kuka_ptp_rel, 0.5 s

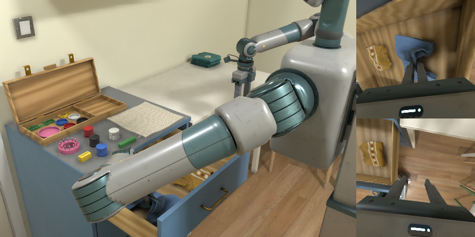R joints 96 68 -109 125 -96 77 -123, 465 -368 881, 0 1 -100, -1 -100 -1, 66. L joints 55 50 -88 103 79 -51 -129, 509 189 681, 0 -43 -90, -3 90 -43, 10. Torso joints 693. Base. Camera -197 928 1548, 55 -70 -46, -78 -62 1

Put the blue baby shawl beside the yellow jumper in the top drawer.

L: PTP_REL {A1 0.42, A2 -0.79, A3 -1.20, A4 0.05, A5 -3.79, A6 -2.30, A7 3.18}
L: GRIP(1.3)
